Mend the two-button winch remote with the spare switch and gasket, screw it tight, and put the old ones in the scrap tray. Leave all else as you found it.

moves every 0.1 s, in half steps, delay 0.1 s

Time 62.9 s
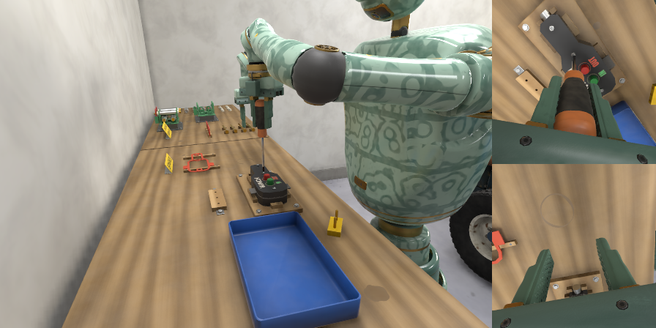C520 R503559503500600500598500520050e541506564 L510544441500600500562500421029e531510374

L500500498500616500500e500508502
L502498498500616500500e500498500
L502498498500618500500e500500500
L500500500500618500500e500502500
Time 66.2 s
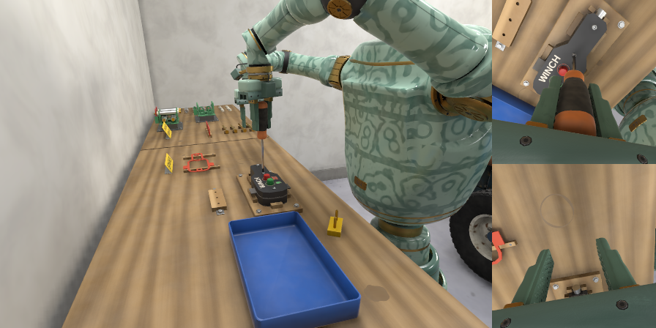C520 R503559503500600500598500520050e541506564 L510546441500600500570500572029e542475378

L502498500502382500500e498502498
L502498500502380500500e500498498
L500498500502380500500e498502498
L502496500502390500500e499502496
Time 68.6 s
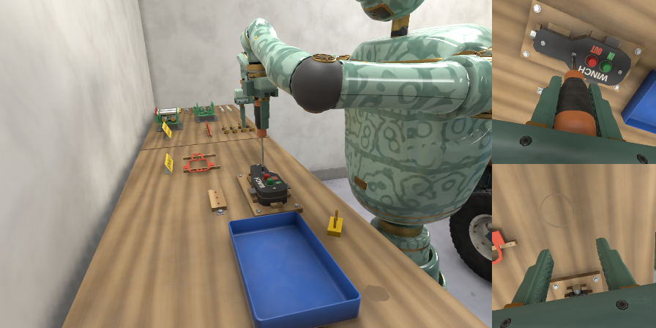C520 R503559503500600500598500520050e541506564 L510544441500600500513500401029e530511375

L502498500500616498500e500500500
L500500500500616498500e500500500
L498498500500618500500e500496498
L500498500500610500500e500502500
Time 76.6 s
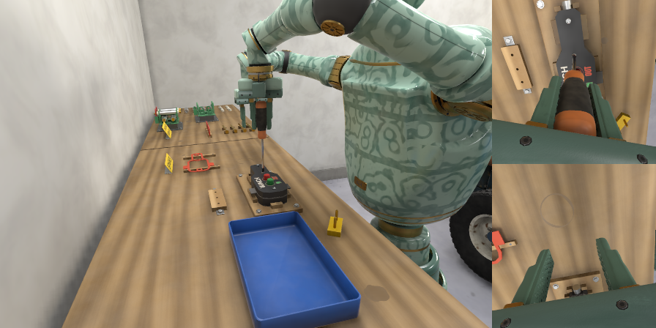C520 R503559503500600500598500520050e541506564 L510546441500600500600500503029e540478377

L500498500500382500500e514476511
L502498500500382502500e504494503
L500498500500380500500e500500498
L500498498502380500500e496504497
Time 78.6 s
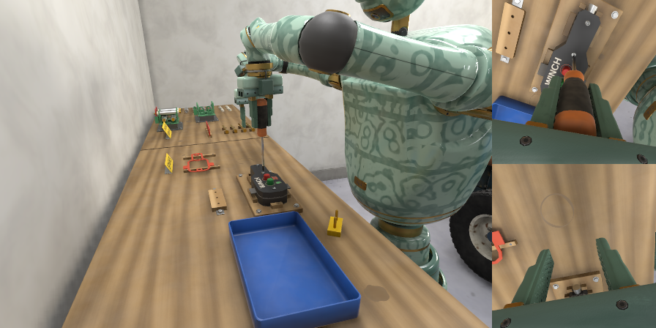C520 R503559503500600500598500520050e541506564 L510544441500600500598500518029e533498373

L502500500500618500500
L502500498500618500500
L504500499500618500500
L504500501500616500500
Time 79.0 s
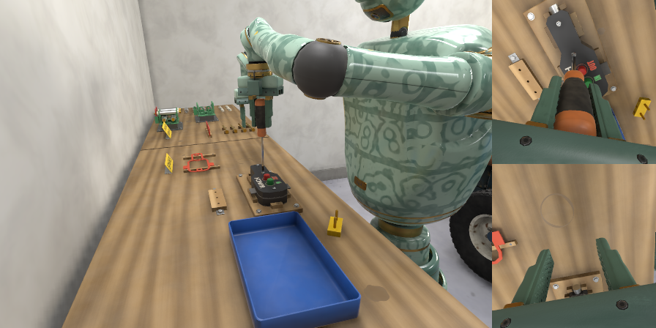C520 R503559503500600500598500520050e541506564 L510544441500600500577500436029e531507374

L502500500500616500500e496526509
L500500498500618500500e500508502
L500498498500616500500e500498500
L502498498500616500500e500498498
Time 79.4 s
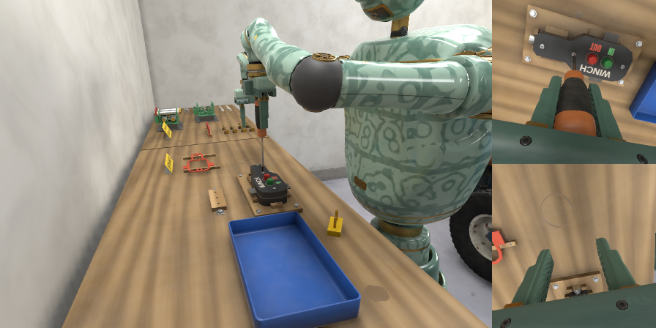C520 R503559503500600500598500520050e541506564 L510544441500600500503500400029e531511375

L502500500500618498500e500502500
L500498500500618498500e500500500
L500498500500616498500e500500500
L500498498500608500500e500500498
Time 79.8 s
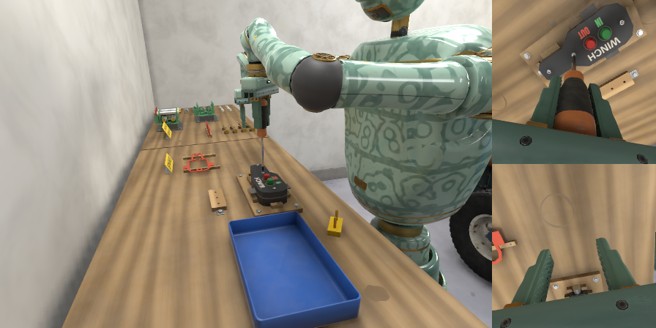C520 R503559503500600500598500520050e541506564 L510544441500600500426500433029e530511375

L502500498500570500500e501496496
L502504500
L500508500500504500500
L500510500
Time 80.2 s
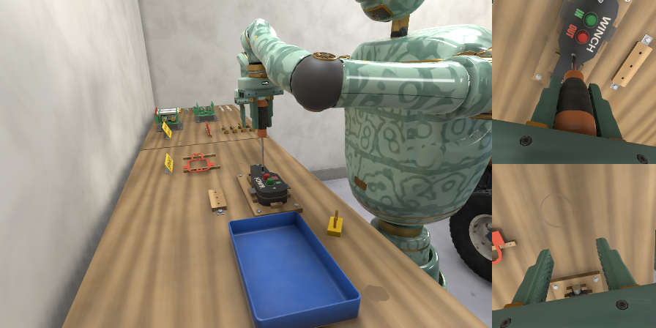C520 R503559503500600500598500520050e541506564 L510545441500600500409500459029e530511375

hold
hold
hold
L502502500500452500500
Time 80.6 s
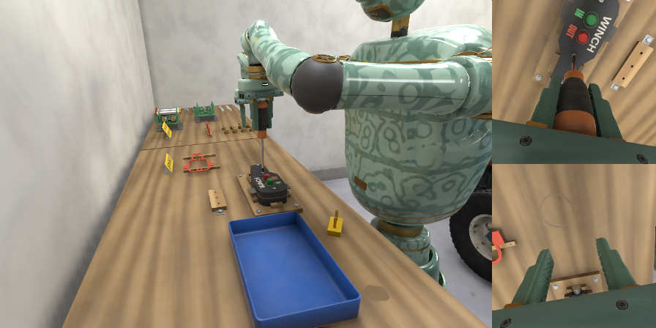C520 R503559503500600500598500520050e541506564 L510545441500600500409500459029e530511375

L502502500500402502500
L502502500500382502500
L502502500500380500500
L500502500500380500500
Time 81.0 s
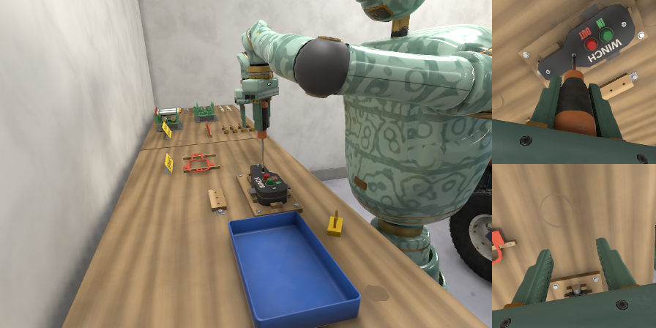C520 R503559503500600500598500520050e541506564 L510545441500600500464500407029e532502372

L500502500500380500500
L502502500500380500500
L502500502498380500500
L500500502498382500500
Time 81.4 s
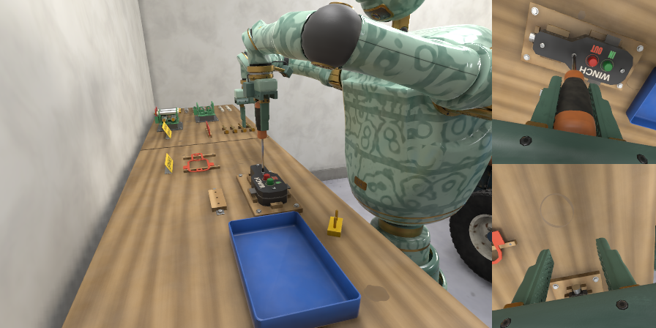C520 R503559503500600500598500520050e541506564 L510545441500600500549501413029e535491373

L500500502500382500500
L502500500500380500500
L502500500500380500500e525446519
L500498502500382500500
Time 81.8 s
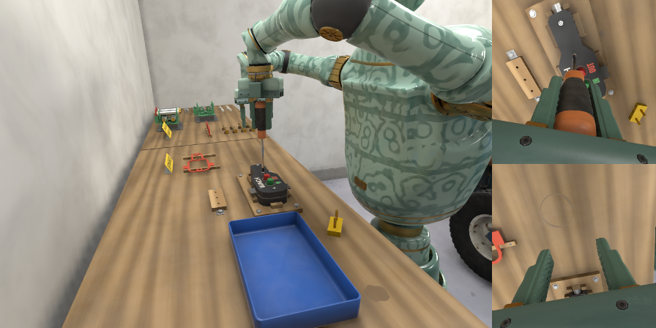C520 R503559503500600500598500520050e541506564 L510546441500600500598500482029e540480376

L500498502500382500500e519464518
L500498500500382500500e508484510
L500498500500382500500e502498500
L500498498500382500500e500500502
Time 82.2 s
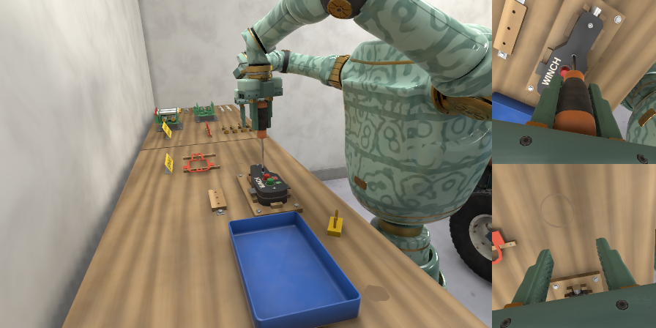C520 R503559503500600500598500520050e541506564 L510546441500600500577500563029e542475378

L500498498500382500500e500500498
L502494498500380500500e499502496
L502490498500380500500e502496498
L500482500500382500500e505494497
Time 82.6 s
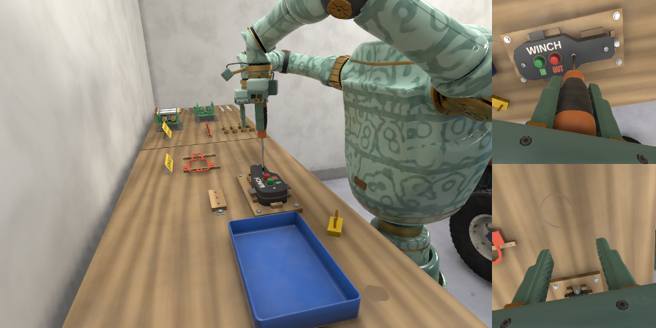C520 R503559503500600500598500520050e541506564 L510545441500600500501500600029e542475378

L502478500500390500500e501498496
L502484500500430502500e499502496
L500494498500472502500
hold
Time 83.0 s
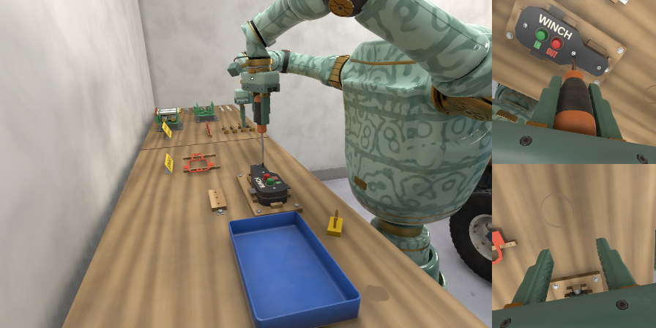C520 R503559503500600500598500520050e541506564 L510542441500600500450500587029e542475377

hold
L502486498500546500500
L503478496500592500500
L502482492500612498500
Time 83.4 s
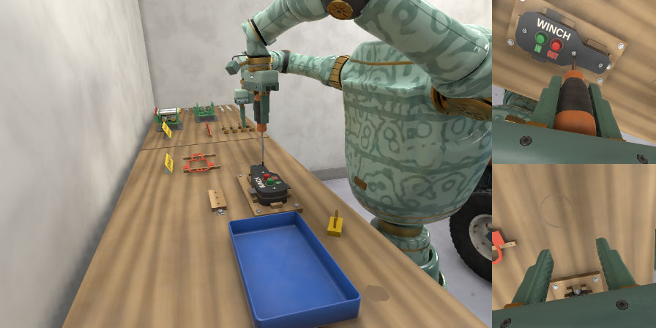C520 R503559503500600500598500520050e541506564 L510539441499600500480500598029e541477375

L502492488500612498500
L506498483500612500500
L506500479500612500500
L509498475498612500500
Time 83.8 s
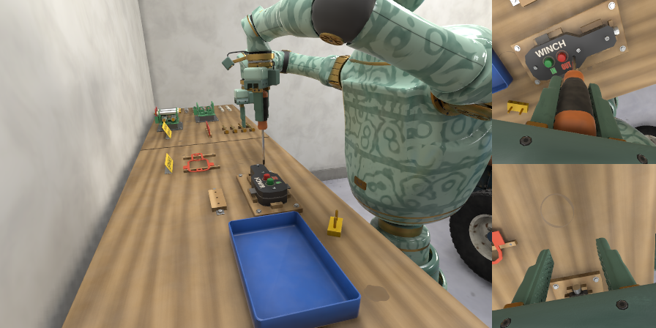C520 R503559503500600500598500520050e541506564 L510538437500600501559500581029e537487369

L510498473498614500500
L510500471500614500500
L508500471500612498500e488556477
L508500469498612498500
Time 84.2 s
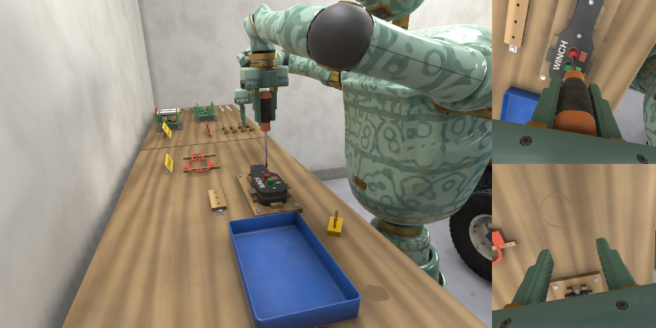C520 R503559503500600500598500520050e541506564 L512538431500600501599500511029e535497363

L510500469498612500500
L511500467500612500500
L509500467500612498500e506518471
L509500467500614498500e510500469
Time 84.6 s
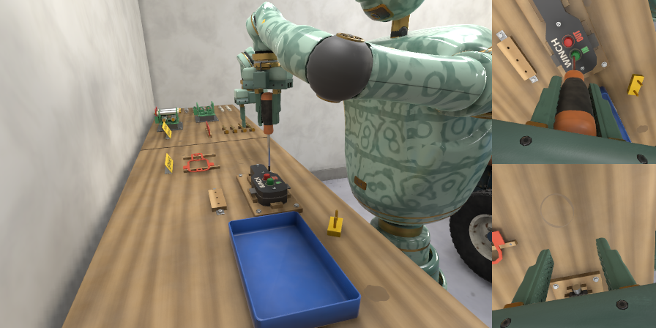C520 R503559503500600500598500520050e541506564 L514538425500600500575500434029e534505358

L508500471500614500500e510498473
L508500473500612500500e510502473
L507500475500612500500e509502477
L506500479500614498500e508498481
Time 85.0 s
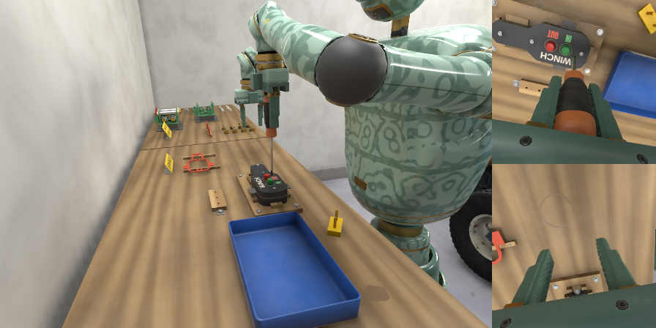C520 R503559503500600500598500520050e541506564 L515539419500600500502500400029e537505352

L506502483500614498500e508498483
L502502488500612500500e504502489
L502500492500604500500e504502491
L501500494500566500500e501504496
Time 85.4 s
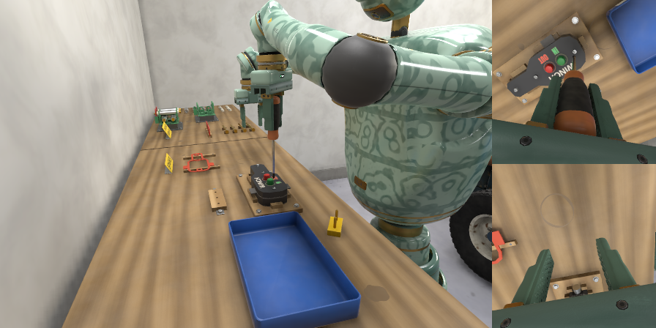C520 R503559503500600500598500520050e541506564 L515539416500600500429500429029e538506350

L500500498500526500500
hold
hold
L502512500500524500500e500506498
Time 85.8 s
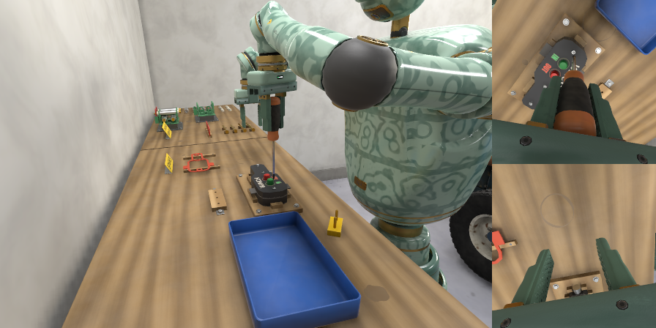C520 R503559503500600500598500520050e541506564 L515539415500600500422500438029e538506350

L502524500500544500500e498520498
L500522500500534498500e498522498
L500514500
L502510500500502500500
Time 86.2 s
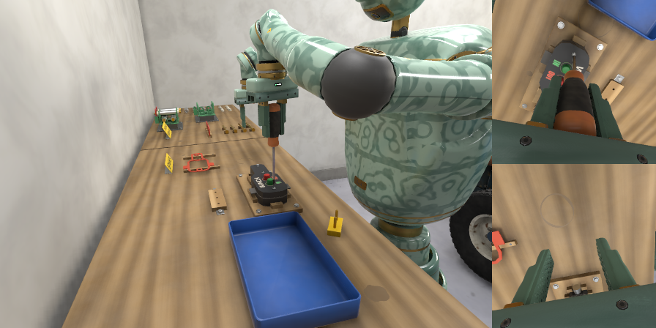C520 R503559503500600500598500520050e541506564 L515544415501600500410501456029e537510350

L502510500
L502508500
L502508500
hold
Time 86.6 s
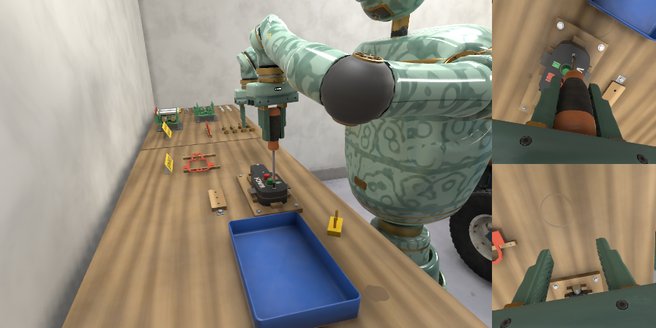C520 R503559503500600500598500520050e541506564 L515546416500600500410500456029e537511349

hold
hold
L502504500500452500500
L502504500500402500500
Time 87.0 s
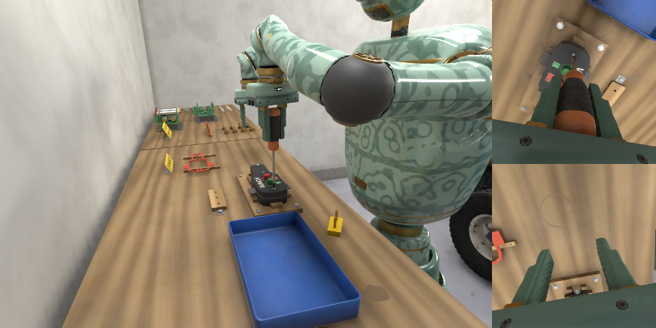C520 R503559503500600500598500520050e541506564 L515546416500600500416500446029e537510349

L502502500500380500500
L502502500500380500500
L502502500498380500500
L502502500498380500500
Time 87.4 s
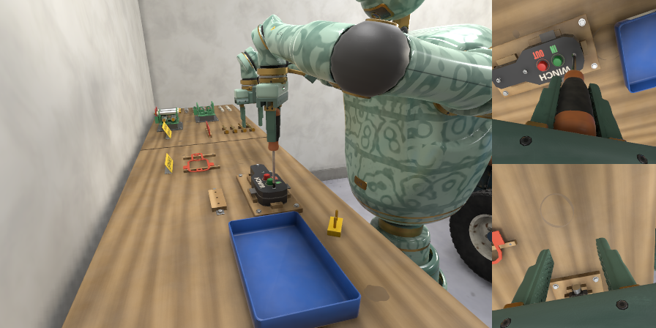C520 R503559503500600500598500520050e541506564 L515546416499600500487500401029e540499348

L502502500500380500500
L502500500500380500500
L502500500500380500500
L500498502500380498500
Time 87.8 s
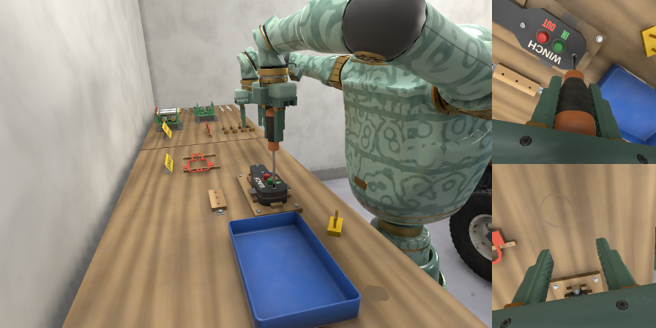C520 R503559503500600500598500520050e541506564 L515546416499600500568501427029e543488348

L500498502500380498500
L500498502500380500500
L502498500500382500500
L502498500500382500500
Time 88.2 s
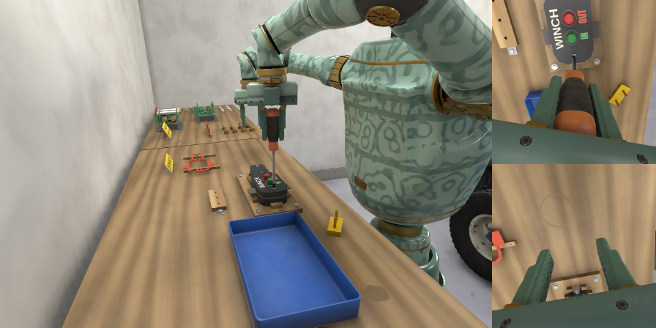C520 R503559503500600500598500520050e541506564 L515546416500600500600500506029e547477352

L502498500500380500500
L500498502500380500500
L500496502500382498500e516468524
L500496500500382498500e508486510
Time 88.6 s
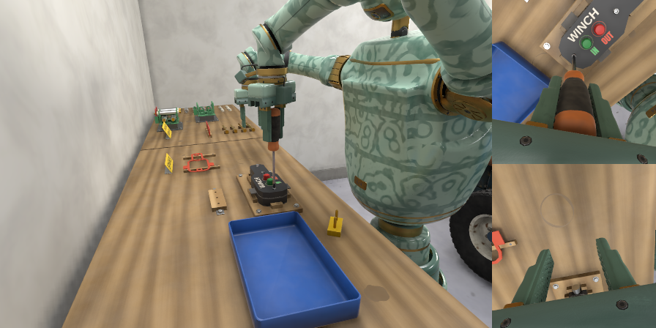C520 R503559503500600500598500520050e541506564 L515546416500600500559500581029e552468358

L502498500500382500500e502498500
L502498498502380500500e499502496
L502498498502380500500e498506491
L502496500502390500500e500500498
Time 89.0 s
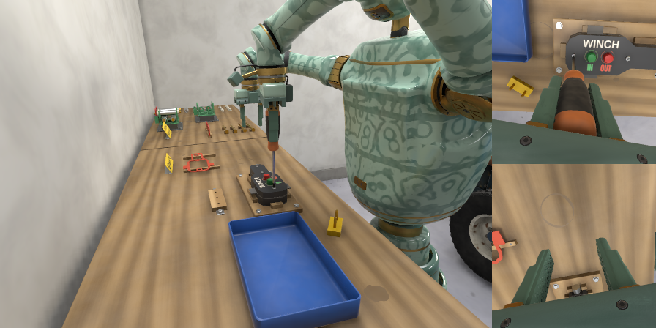C520 R503559503500600500598500520050e541506564 L515546416500600500476500597029e552468357

L502492500500438500500
L502486502502494500500
L502490500502554500500
L500496500500596498500
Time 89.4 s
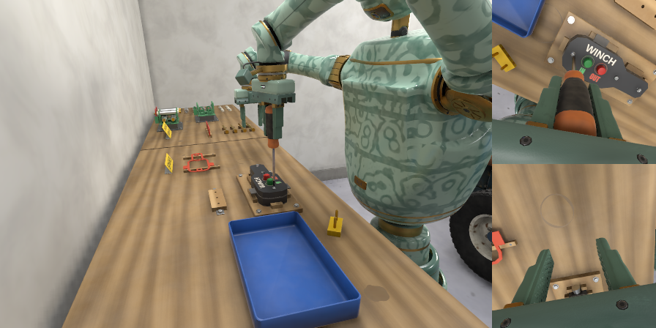C520 R503559503500600500598500520050e541506564 L515544416500600501466499594029e552469356

L500500500498614498500
L500500500500616500500
L502500500500618500500
L502500498500618500500
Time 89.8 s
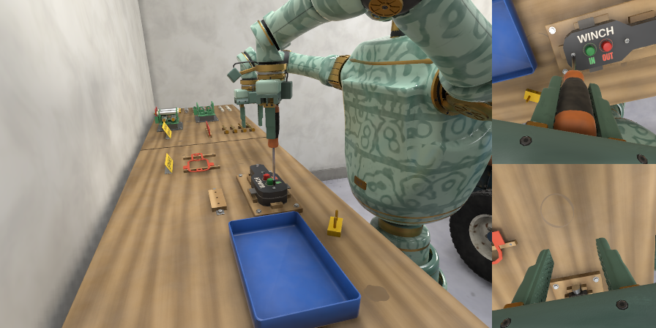C520 R503559503500600500598500520050e541506564 L515544416500600500548500588029e546480351

L502500500500616500500
L502500500500616500500
L502500500500618500500
L502500500500618500500
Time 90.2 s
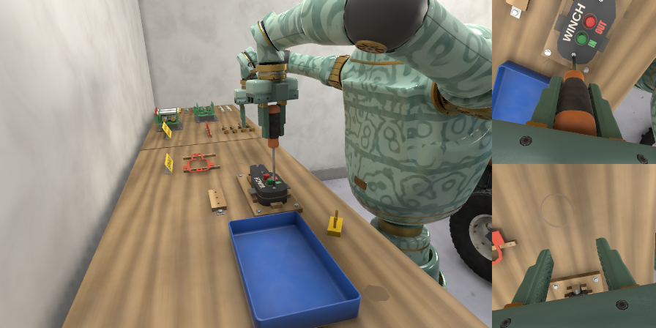C520 R503559503500600500598500520050e541506564 L515544416500600500598500520029e542490348

L502500500500616498500
L504500501500616498500
L504500501500618500500
L502500500500618500500
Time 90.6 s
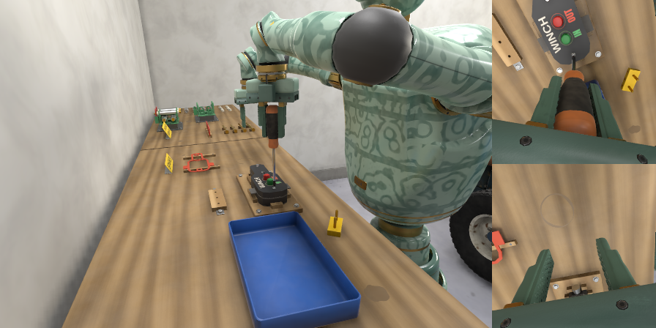C520 R503559503500600500598500520050e541506564 L515544416500600500579500439029e539501348

L502500498500616500500
L502500498500616500500
L500500498500618500500
L500498500500618498500e495522505
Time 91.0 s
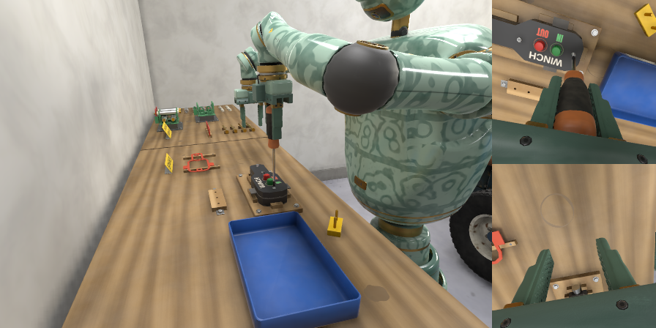C520 R503559503500600500598500520050e541506564 L515544416500600500505500400029e537510349

L502498500500616498500e500502498
L500498500502616500500e500498500
L500500498502616500500e500500498
L500500498500610500500e500500500
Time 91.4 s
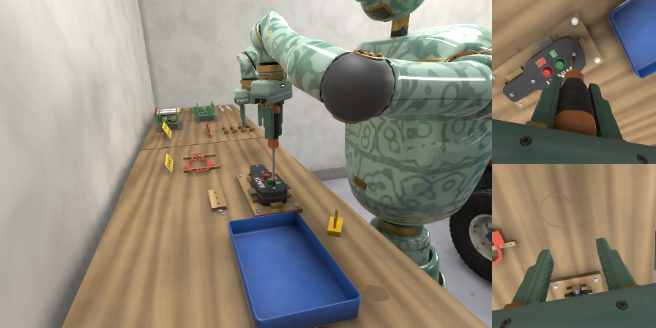C520 R503559503500600500598500520050e541506564 L515544416500600500428500431029e537511349

L500500500500570500500e503492496
L502502500
L502506500500504500500
L502510500
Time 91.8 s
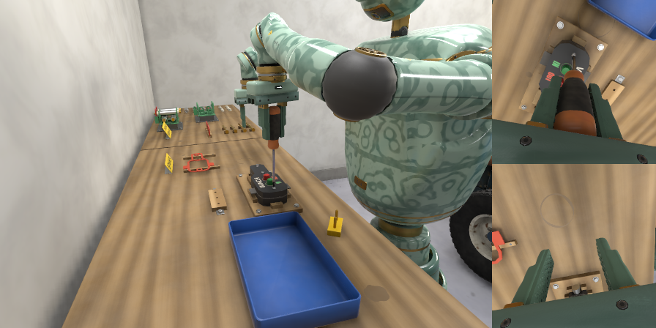C520 R503559503500600500598500520050e541506564 L515545415500600500410500456029e537510349

hold
hold
hold
L500502500500450500500
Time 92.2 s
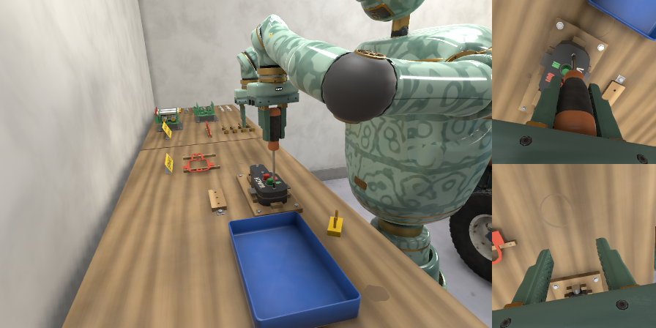C520 R503559503500600500598500520050e541506564 L515545416500600500410499457029e537510349

L502502500500402500500
L502502500500382500500
L502502500500380500500
L502502500500380500500
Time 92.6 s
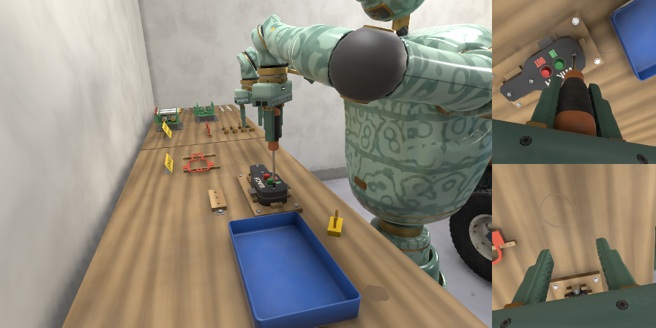C520 R503559503500600500598500520050e541506564 L515546416500600501466500406029e540501347

L502502500498380500500
L502502500498380500500
L502500500500380498500
L502500500500382500500
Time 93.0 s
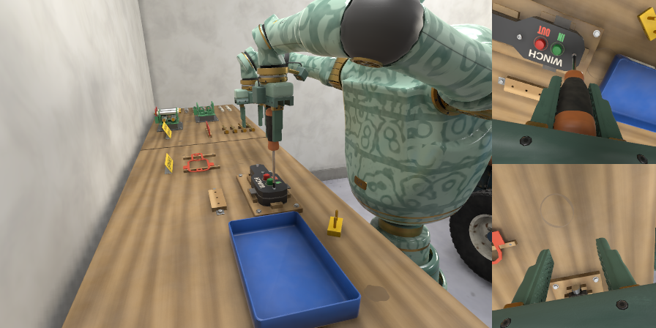C520 R503559503500600500598500520050e541506564 L515546416499600500551501414029e543490348

L502500502500382500500
L502500502498380498500
L500500502500380498500
L500500502500382500500
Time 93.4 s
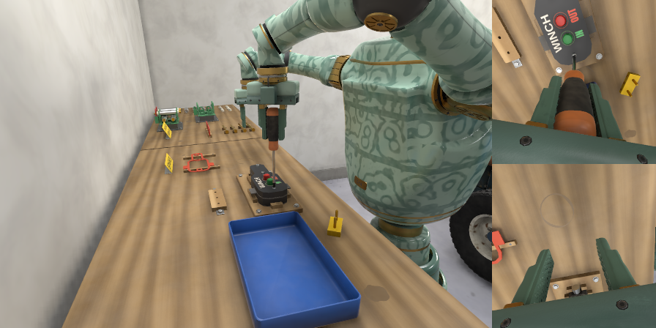C520 R503559503500600500598500520050e541506564 L515546416500600500599500485029e547479351

L502500500500382500500
L500498500500380500500e525448530
L500498500500382500500e521458527
L500498500500382500500e510482512
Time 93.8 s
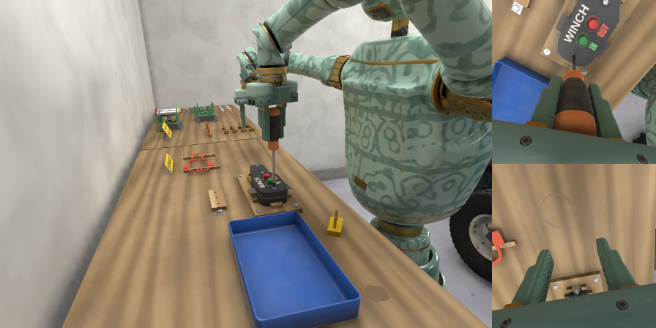C520 R503559503500600500598500520050e541506564 L515546416500600500575500566029e551469357

L502498500500382500500e503494505
L500498500500380500500e502498500
L502498500502380500500e498502498
L502500500502382500500e499502496
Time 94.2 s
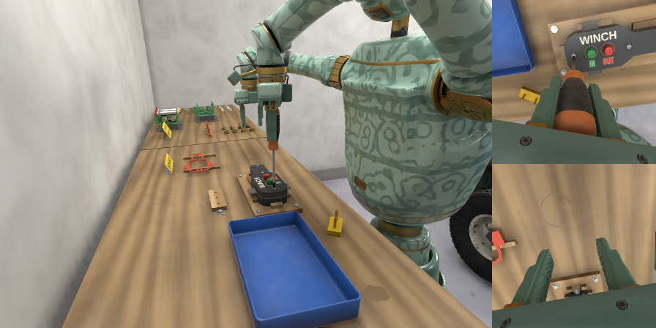C520 R503559503500600500598500520050e541506564 L515546416500600499498501600029e552468358

L502498500502390500500e499504494
L500492500502436498500
L500486500502494498500
L500488500502554500500
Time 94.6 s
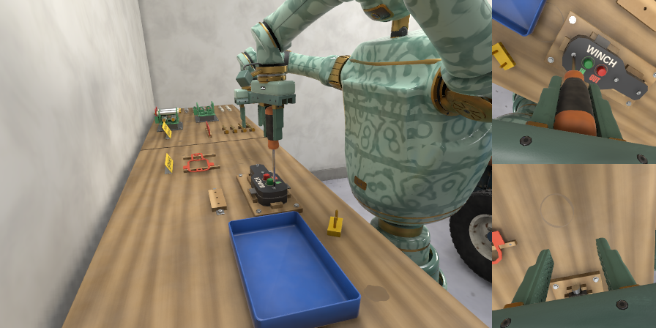C520 R503559503500600500598500520050e541506564 L515544416500600500453500588029e552469357

L502496500500596500500
L502500500500614500500
L500502500500618500500
L502500500500618500500
